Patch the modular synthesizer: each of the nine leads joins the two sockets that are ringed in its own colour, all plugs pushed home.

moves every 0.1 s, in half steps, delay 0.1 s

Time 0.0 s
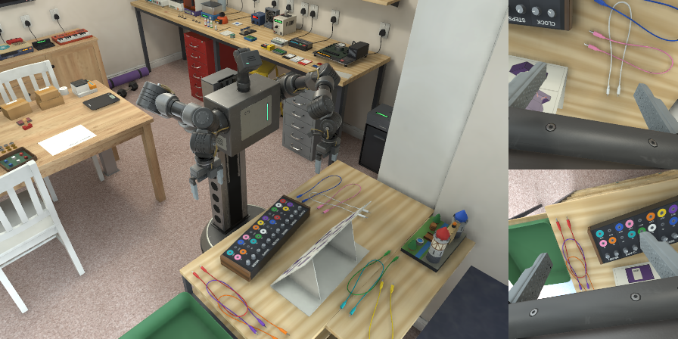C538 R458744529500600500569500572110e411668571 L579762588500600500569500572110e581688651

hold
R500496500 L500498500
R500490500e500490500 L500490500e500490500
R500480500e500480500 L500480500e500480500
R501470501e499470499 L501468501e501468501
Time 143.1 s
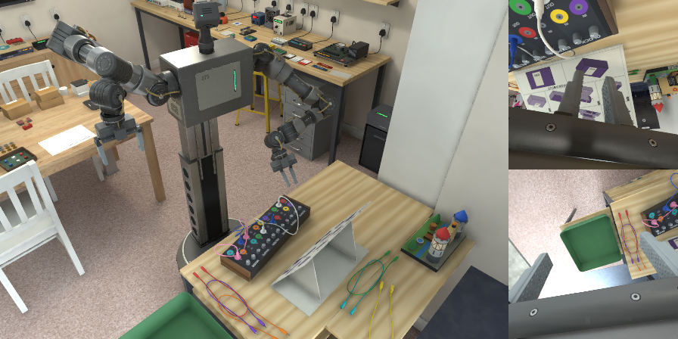C538 R398684504500600500581500559110e358608553 L557782582540570441591460514025e588725663

L685438486527564439500
L689426507532562438500
L685418528533558442500
L676412548534554446500
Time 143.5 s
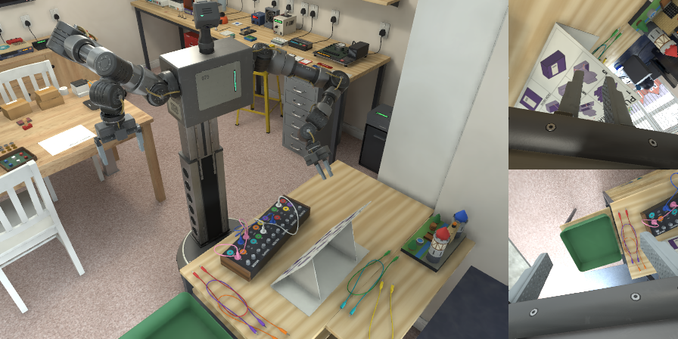C538 R398684504500600500581500559110e358608553 L592769583542567438566431471025e600702680

L659410565536550454500
L637412576534544461500
L615418580531538466500
L591430578524530473500
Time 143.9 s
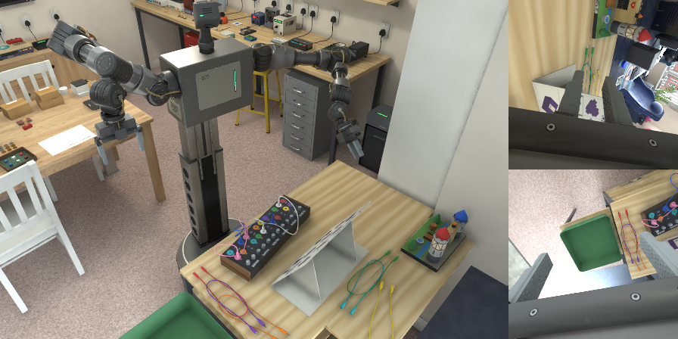C538 R398684504500600500581500559110e358608553 L624749601543569441526429435025e601685701

L567442568520524480500
L546456555516518487500
L528472537509512492500
L513488518
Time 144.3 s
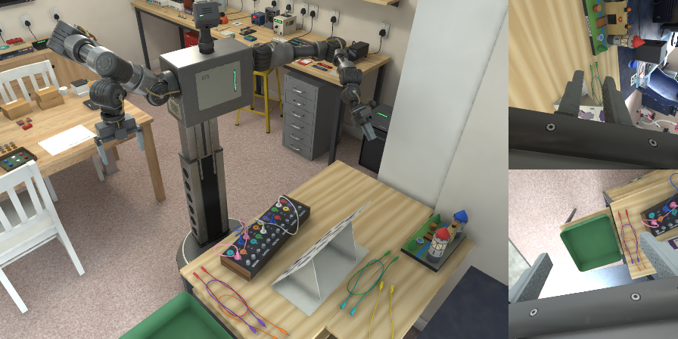C538 R398684504500600500581500559110e358608553 L632741611542571443512433427025e598680712

hold
hold
hold
hold
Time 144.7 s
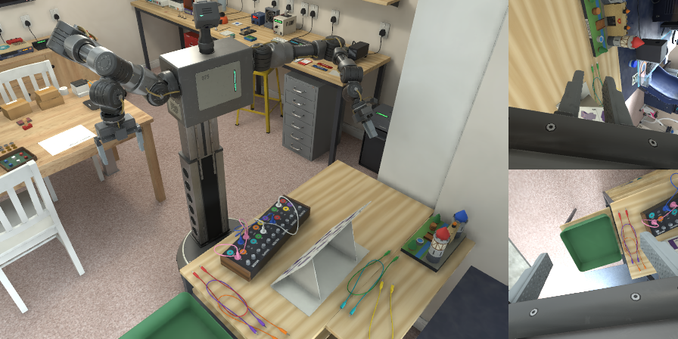C538 R398684504500600500581500559110e358608553 L633741611542570443512433427025e598679713

hold
B500500503
B501500509
B502500516
B502500522
